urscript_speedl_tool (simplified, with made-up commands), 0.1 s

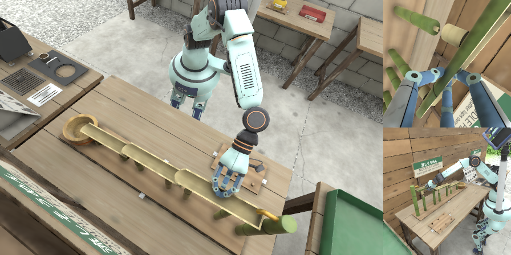R 158 583 130, -30 66 -69, -41 -74 -53, 1, tips 0 -13 146, 5 3 145, -5 3 146. Base. Camera 891, 9 84 53, 99 -11 0

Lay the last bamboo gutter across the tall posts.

speedl(in_tool([-0.005, -0.020, 0.000, -0.13, 0.01, -0.01]), a=5)
rq_move(219)
set_thumb([0.000, 0.000, 0.000])
set_index([0.000, 0.000, 0.000])
set_middle([0.000, 0.000, 0.000])
set_base([0.000, 0.000, 0.00])
